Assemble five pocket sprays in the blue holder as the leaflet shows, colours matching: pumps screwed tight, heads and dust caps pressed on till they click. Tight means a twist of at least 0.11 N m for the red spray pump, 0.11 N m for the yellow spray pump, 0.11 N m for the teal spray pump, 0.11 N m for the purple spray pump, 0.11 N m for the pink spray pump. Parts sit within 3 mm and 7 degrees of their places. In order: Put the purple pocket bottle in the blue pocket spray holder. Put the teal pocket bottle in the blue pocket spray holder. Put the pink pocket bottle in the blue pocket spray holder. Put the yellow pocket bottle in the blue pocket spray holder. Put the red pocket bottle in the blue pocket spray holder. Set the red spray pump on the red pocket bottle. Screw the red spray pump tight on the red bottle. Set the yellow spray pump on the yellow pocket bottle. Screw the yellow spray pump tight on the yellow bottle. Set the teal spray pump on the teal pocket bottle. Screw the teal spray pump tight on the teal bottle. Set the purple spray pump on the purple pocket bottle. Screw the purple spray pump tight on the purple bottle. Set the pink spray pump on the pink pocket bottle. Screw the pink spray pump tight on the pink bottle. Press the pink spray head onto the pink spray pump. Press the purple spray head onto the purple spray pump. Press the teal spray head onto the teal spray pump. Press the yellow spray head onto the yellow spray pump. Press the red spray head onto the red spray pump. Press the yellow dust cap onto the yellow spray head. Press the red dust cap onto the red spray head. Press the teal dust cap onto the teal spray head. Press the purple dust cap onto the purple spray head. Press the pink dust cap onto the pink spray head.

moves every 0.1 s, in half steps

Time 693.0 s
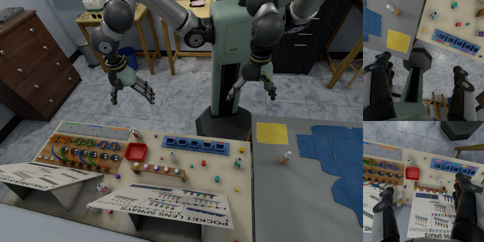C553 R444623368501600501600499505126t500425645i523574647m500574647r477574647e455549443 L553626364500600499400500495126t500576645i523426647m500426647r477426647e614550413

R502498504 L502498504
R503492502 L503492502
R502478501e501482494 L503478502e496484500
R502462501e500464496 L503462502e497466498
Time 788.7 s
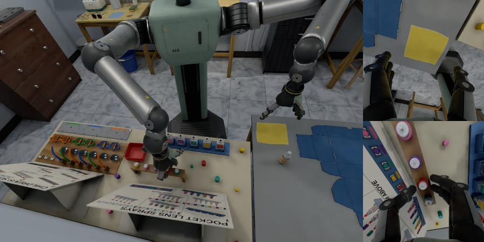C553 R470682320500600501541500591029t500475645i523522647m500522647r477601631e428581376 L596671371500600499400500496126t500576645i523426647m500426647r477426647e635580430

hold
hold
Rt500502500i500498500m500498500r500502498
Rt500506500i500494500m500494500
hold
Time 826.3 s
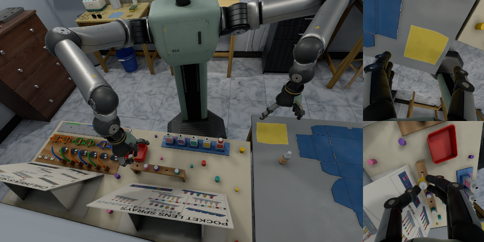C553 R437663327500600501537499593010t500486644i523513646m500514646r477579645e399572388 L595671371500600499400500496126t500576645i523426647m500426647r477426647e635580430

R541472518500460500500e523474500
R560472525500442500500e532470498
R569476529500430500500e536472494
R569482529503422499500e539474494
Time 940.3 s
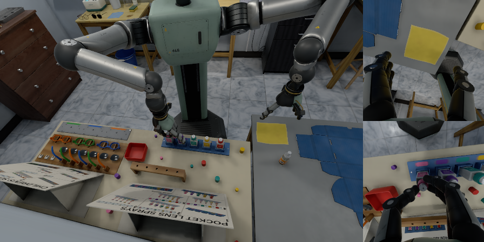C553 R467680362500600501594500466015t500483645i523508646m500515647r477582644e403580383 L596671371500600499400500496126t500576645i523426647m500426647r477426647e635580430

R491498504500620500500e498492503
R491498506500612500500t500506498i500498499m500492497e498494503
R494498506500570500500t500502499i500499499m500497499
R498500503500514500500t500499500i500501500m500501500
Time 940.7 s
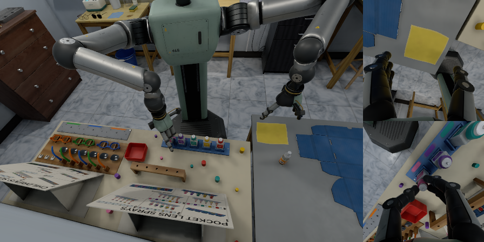C553 R466680362500600501556501417016t500482645i523509646m500515647r477582644e401579384 L596671371500600499400500496126t500576645i523426647m500426647r477426647e635580430

R501500498500454500500
R504500498498408499500t500499500i500501500m500501500e513486499
R506498499498388499500i500501500m500501500
R507498500500380500500t500497500i500503500m500503500
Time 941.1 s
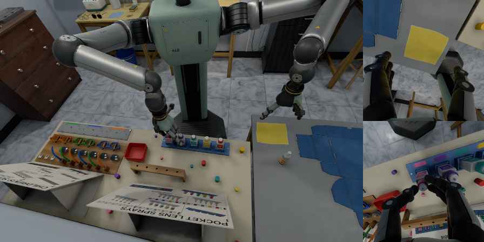C553 R467680362500600501595500470019t500480645i523511646m500517647r477582644e403577384 L596671371500600499400500496126t500576645i523426647m500426647r477426647e635580430

R508498503500380500500t500493500i500509500m500506500r500507496e520480498
R507498504500380500500i500511500r500511493e521476501
R506498506500380500500t500496500m500503499r500515490e518478502
R505498508500378500500t500499500r500513490e516480501
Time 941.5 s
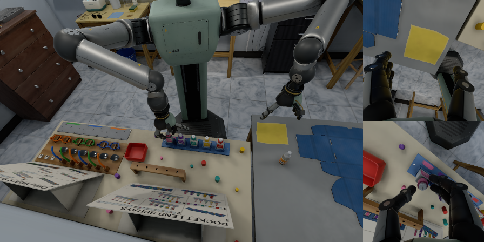C553 R469680362500600501583500556030t500475645i523521646m500522647r477595636e407572384 L596671371500600499400500496126t500576645i523426647m500426647r477426647e635580430

R504498509498380499500t500502500r500509493e515478502
R504500509498382499500e515480502
R501500510500382500500r500504496e514480504
R498498511500380500500r500503497e513480506
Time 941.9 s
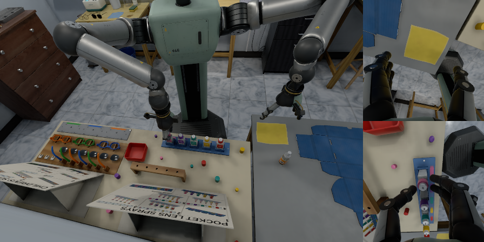C553 R470680364500600501509499600028t500476645i523522646m500522646r477600632e410567385 L596671371500600499400500496126t500576645i523426647m500426647r477426647e635580430

R496498510500380500500r500503497
R494498510500378500500r500503498e497500501
R492498509500378500500
R491500506500380500500r500503497
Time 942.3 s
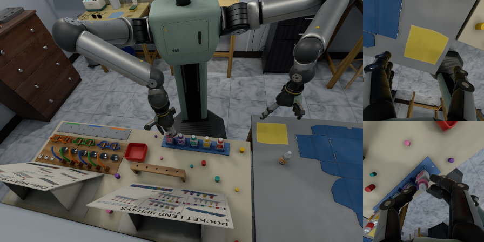C553 R469680366500600501427499568028t500477645i523522646m500522646r477601631e410566386 L595671371500600499400500496126t500576645i523426647m500426647r477426647e635580430

R492498505500380500500
R490498505500380500500e509480508
R490498501501382498500e511478509
R490500501501382498500t500502500i500499500m500499500e496498502
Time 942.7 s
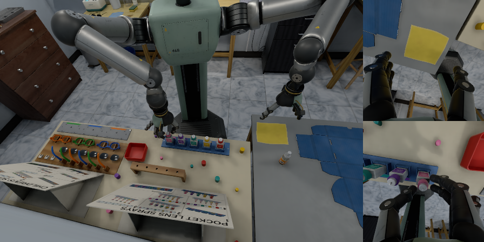C553 R467680366500600501401500485028t500477645i523522646m500522646r477602629e412561388 L596671371500600499400500496126t500576645i523426647m500426647r477426647e635580430

R489498498498380499500t500505500i500495500m500496500e493504500
R490500496498388499500e503494502
R494498499500430500500t500505500i500495500m500496500e508492503
Rt500505500i500495500m500496500
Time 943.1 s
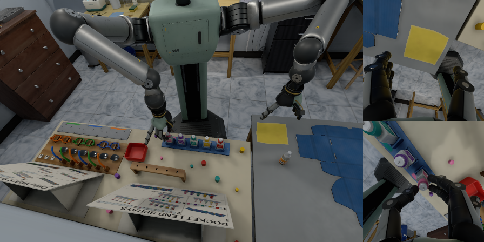C553 R466680365500600501430501429019t500482645i523517646m500518646r477602629e412560388 L596671371500600499400500496126t500576645i523426647m500426647r477426647e635580430

Rt500505500i500495500m500496500
Rt500505500i500495500m500496500
R499500502500508500500t500499500i500495500m500501500e496510495
R502500504500550500500t500502499i500499499m500499499e469548485
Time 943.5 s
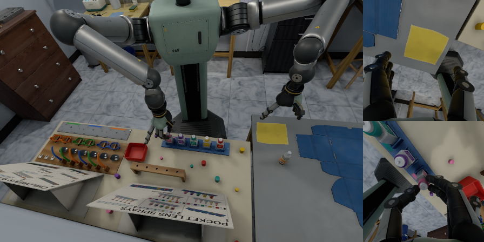C553 R466680365500600501425500433016t500483645i523513647m500517647r477602629e411561388 L596671371500600499400500496126t500576645i523426647m500426647r477426647e635580430

R503500507500596500500t500506497i500497498m500496498r500497503e461562483
R501500506500616500500t500510496i500496498m500494498r500494505
R505498503500618500500i500495498m500494498r500494505
R508498503500620500500r500494505
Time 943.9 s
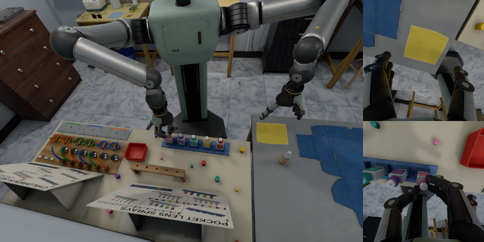C553 R467680366500600501401500513013t500486644i523513646m500516646r477597634e405571385 L595671371500600499400500496126t500576645i523426647m500426647r477426647e635580430

R509500501499620502500m500494498r500494505e504518490
R507500500499620502500r500493505e505514492
R507500497500622500500r500493505
R503500495500622500500e500518493
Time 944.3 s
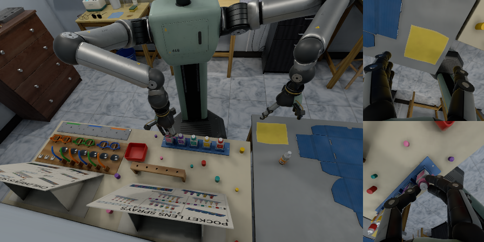C553 R469680365500600501448499586013t500486644i523513646m500516646r477590639e405575384 L596671371500600499400500496126t500576645i523426647m500426647r477426647e635580430

R501500494500620500500r500495503e503508495
R501498494500618500500
R500498496500622500500e496518495
R497500493500622500500r500498501
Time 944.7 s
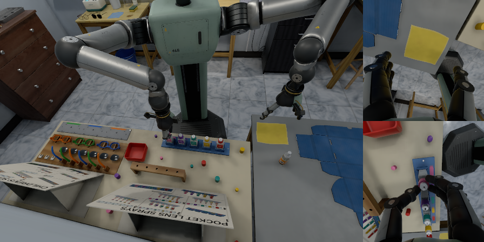C553 R470680363500600501535499594013t500486644i523513646m500516646r477585642e405578383 L596671371500600499400500496126t500576645i523426647m500426647r477426647e635580430

R495500492500622500500i500494498r500497501e495518497
R493498496500618500500e494514499
R492498497500618500500r500497501e499496502
R490498496500620500500r500496502e501492503
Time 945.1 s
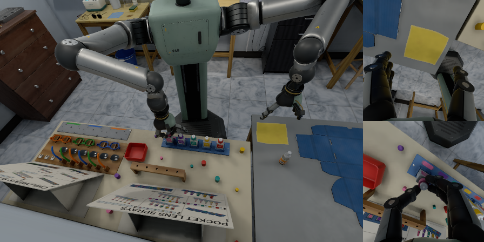C553 R468680362500600501595499532013t500486644i523512646m500516646r477582643e404580383 L595671371500600499400500496126t500576645i523426647m500426647r477426647e635580430

R491498499499620502500
R489500503500620500500e492510502
R489500503500618500500e492506502
R490498505500618500500e498492503
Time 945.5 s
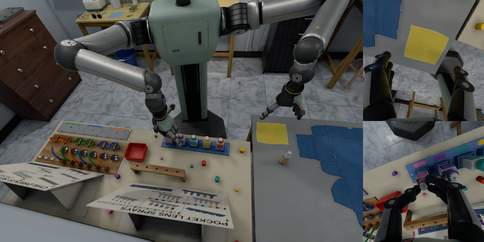C553 R467681362500600501584501446013t500486644i523512646m500516646r477579645e402581383 L595670371500600499400500496126t500576645i523426647m500426647r477426647e635580430

R491498506500612500500t500505499i500496499m500495499r500499500e498494503
R495498504500568500500t500502500i500499500m500498500e497502501
R498500503500516500500t500499500i500501500m500501500r500501500
R503500499498454499500r500501500
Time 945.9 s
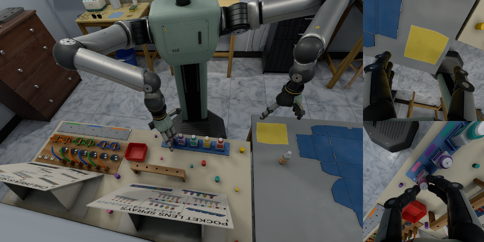C553 R466681362500600501557501418014t500485645i523513647m500517646r477578645e402580384 L596671371500600499400500496126t500576645i523426647m500426647r477426647e635580430

R504500498498408499500t500499499m500501499e514482500
R506498499500386500500i500501500m500501500
R507498500500380500500t500497500i500503500m500503500
R508498503500380500500t500493500i500508500m500506501r500508496
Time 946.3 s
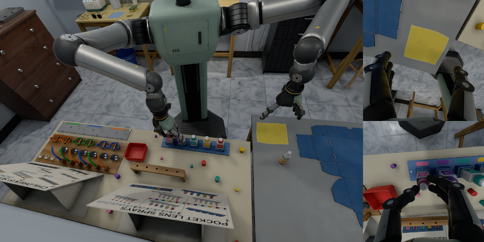C553 R468681362500600501600500491019t500482645i523516647m500519646r477579645e404576384 L596671371500600499400500496126t500576645i523426647m500426647r477426647e635580430

R507498504500378500500t500493500r500513492e519478500
R506498506500378500500t500495500i500505500r500514492e521474501
R505498508500380500500m500501500r500513491e518478502
R504498509500382500500m500499500r500511492e515480502
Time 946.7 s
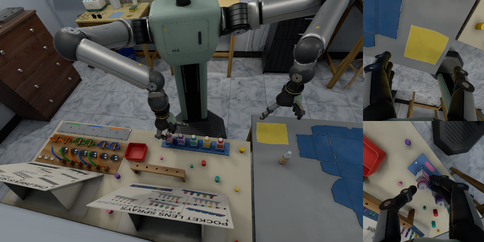C553 R469681363500600501568500573029t500476645i523522647m500523647r477596635e408571384 L596671371500600499400500496126t500576645i523426647m500426647r477426647e635580430

R504500509500378500500r500505496e515480502
R501500510501382498500r500506494e512480503
R498500511501380498500r500504496e511478505
R496498510498380499500r500504497e508482505
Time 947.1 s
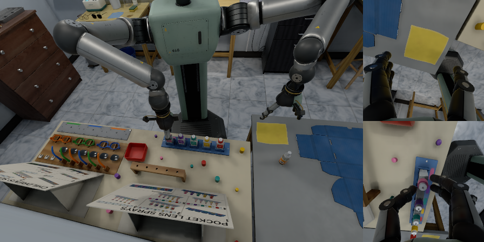C553 R469681364500600501486499599028t500476645i523522647m500522647r477599632e411567385 L596671371500600499400500496126t500576645i523426647m500426647r477426647e635580430

R494498510498380499500r500502498e496500502
R493498507500380500500r500504497e494502501
R491500506500382500500r500502498e502490504
R491498506500378500500e507480507
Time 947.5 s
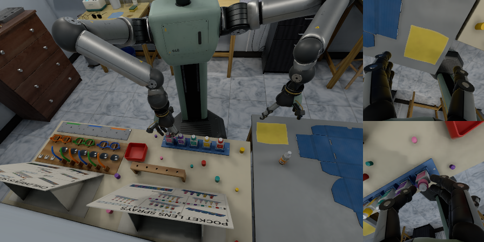C553 R468681366500600501420499561028t500476645i523522647m500522647r477603629e411565386 L595671371500600499400500496126t500576645i523426647m500426647r477426647e635580430

R490498505500378500500e509480508
R490498501498382499500r500502498e509480508
R491498499500382500500t500501500i500498500m500498500r500502498e496498502
R489498498500382500500t500504500i500495500m500495500e493504500
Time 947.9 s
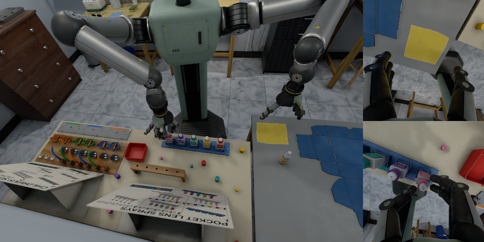C553 R467681366500600501407500464027t500477645i523521647m500521647r477600631e411562387 L596671372500600499400500496126t500576645i523426647m500426647r477426647e635580430

R490500496501388498500i500495500m500495500e501496503
R494498499500430500500t500504500i500495500m500495500
R499498502500474500500t500504500i500495500m500495500
Rt500504500i500495500m500495500
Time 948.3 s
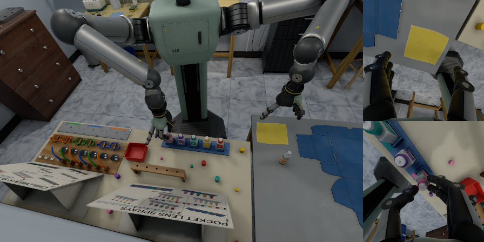C553 R466680365500600501430501428017t500481645i523515647m500516647r477600632e412560388 L596671371500600499400500496126t500576645i523426647m500426647r477426647e635580430

Rt500504500i500495500m500498500
R498500503500508500500t500499500i500495500m500500499e493510496
R500500504500548500500i500495500m500500499e469548485
R503500507500594500500i500494500e464562482
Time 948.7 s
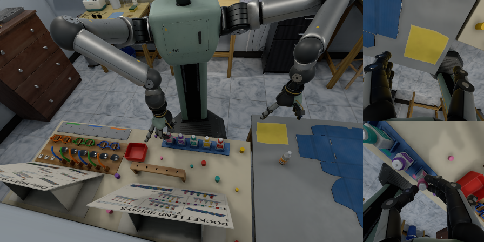C553 R466680366500600501415501448018t500480645i523510647m500516647r477600632e409564387 L596671371500600499400500496126t500576645i523426647m500426647r477426647e635580430

R504500505500614500500t500502499i500499499m500499499
R507500504500614500500t500506498i500499499m500496499r500502498
R507498504499616502500t500509497i500499498m500493498r500498501
R506498501499618502500t500510497i500497499m500492498r500495504e498520492
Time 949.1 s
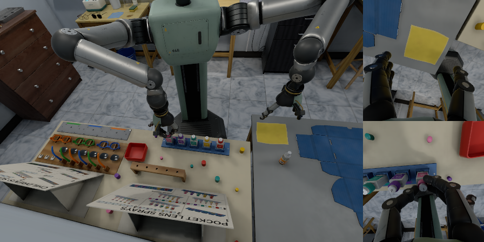C553 R468680366500600501405499532016t500483644i523508646m500516646r477597634e405572385 L596671371500600499400500496126t500576645i523426647m500426647r477426647e635580430

R507500500500616500500t500508498i500497499r500494505
R507500497500616500500r500496503e500516493
R505500496500618500500m500491497r500497502
R503498495500616500500e505506496
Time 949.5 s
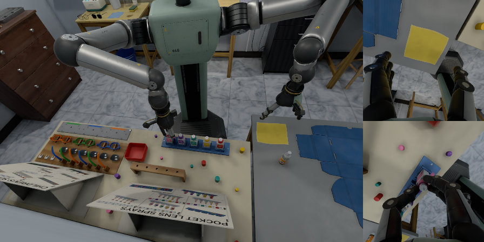C553 R469681365500600501463499593015t500483645i523508646m500516647r477590639e405576383 L596671371500600499400500496126t500576645i523426647m500426647r477426647e635580430

R501500494500614500500r500498501
R499500494500616500500r500497502
R496500495500616500500e498516496
R495498492499618502500r500496502
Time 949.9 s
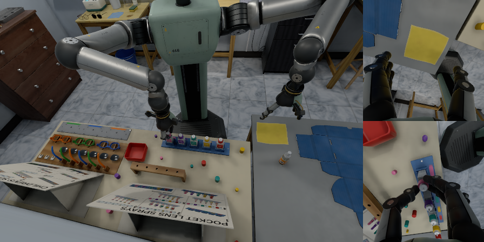C553 R469681363500600501547499588015t500483645i523508646m500516647r477588641e405579383 L595671371500600499400500496126t500576645i523426647m500426647r477426647e635580430

R494498494500618500500r500498501
R493500496500616500500e496506500
R492500497500618500500r500497501e499494502
R491498499500616500500e496500502
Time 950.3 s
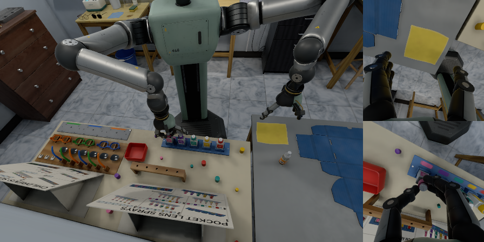C553 R468681362500600501598500520015t500483645i523508646m500516647r477584643e404580383 L596671371500600499400500496126t500576645i523426647m500426647r477426647e635580430

R490498501500616500500e492510502
R490500501500608500500t500505498i500498499m500493497r500498501e494506501
R492500502500564500500t500502499i500499499m500498499r500501500
R496498502500514500500t500499500i500501500m500501500
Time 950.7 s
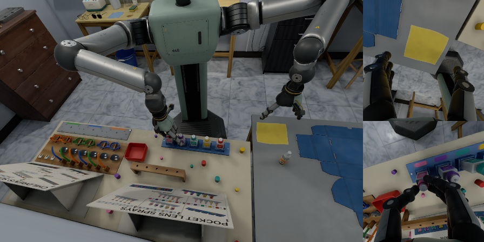C553 R467681362500600501592500460016t500482645i523508646m500516647r477583643e402581383 L595671371500600499400500496126t500576645i523426647m500426647r477426647e635580430

R503498502500454500500
R506498501498408499500t500499500i500501500m500501500
R508498503498386499500t500499500i500501500m500501500e517480499
R507498504500380500500t500497500i500503500m500503500e520476498
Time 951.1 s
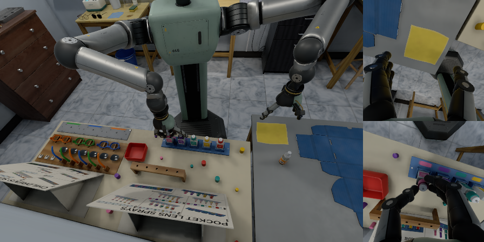C553 R468681362500600501596500527020t500481645i523510646m500518647r477583643e404578383 L595671371500600499400500496126t500576645i523426647m500426647r477426647e635580430

R506498506500378500500t500494500i500508500m500505500r500506496e519478500
R505500508500380500500t500495500i500510500m500504500r500511493e513480501
R503500511500378500500t500498500m500501500r500512492e513480501
R501498510498388499500r500512491e511482502
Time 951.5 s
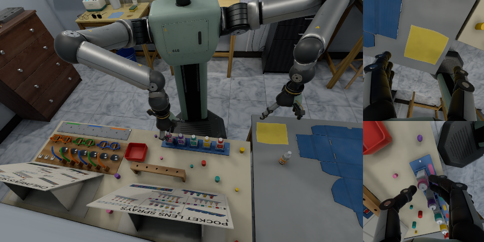C553 R469681363500600501540499592028t500476645i523520646m500521647r477594636e407574383 L596671371500600499400500496126t500576645i523426647m500426647r477426647e635580430

R500498507498430499500t500501500r500509493
R500498504500474500500r500506495
Rr500503497
Rr500502498
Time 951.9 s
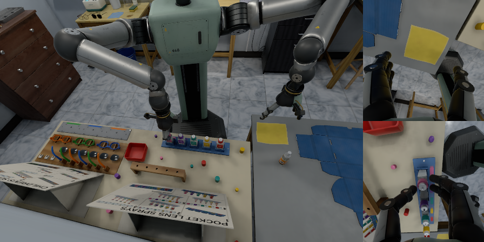C553 R470681364500600501519499598026t500477645i523521646m500521647r477601630e408572384 L596671371500600499400500496126t500576645i523426647m500426647r477426647e635580430

Rt500502500i500499500m500498500
R499500502500502500500t500503499m500498499r500501500
Rt500508498i500494499m500493498r500497503
R499498502500502500500t500502500i500498500m500497500r500499500
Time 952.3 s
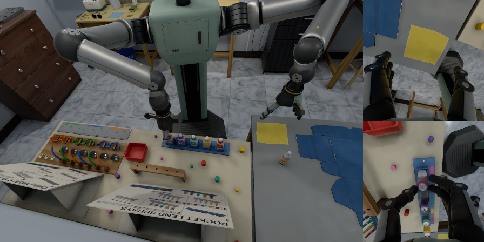C553 R470681364500600501520499598018t500481644i523518646m500517646r477601630e408572383 L596671371500600499400500496126t500576645i523426647m500426647r477426647e635580430

Rt500503501i500496501m500497501
Rt500503501i500497501m500497501
R496500502i500496500m500495500
Rt500499500i500494500m500497500
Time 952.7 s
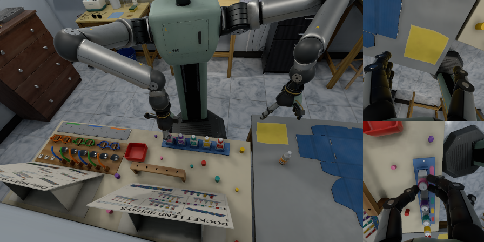C553 R470681364500600501521499598015t500483645i523514647m500515647r477598633e408572384 L596671371500600499400500496126t500576645i523426647m500426647r477426647e635580430

Rt500499500i500494500m500500499
Ri500495500
Rt500502499i500498499m500498499
Rt500515494i500490495m500488496r500503498
